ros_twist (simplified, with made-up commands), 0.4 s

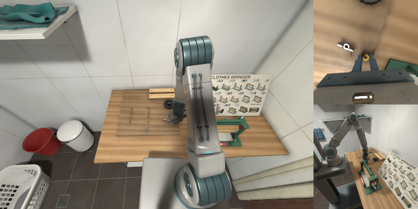R 443 30 808, 0 0 -100, 36 -93 0, 21. Base. Camera -1 152 1567, 62 1 -78, 2 -100 0

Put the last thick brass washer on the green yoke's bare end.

twist: {linear: {x: 0.000, y: -0.002, z: 0.060}, angular: {x: 0.00, y: 0.00, z: 0.00}}
gripper: {position: 0.000}
cmd_vel: {linear: {x: 0.000, y: 0.000}, angular: {z: 0.000}}
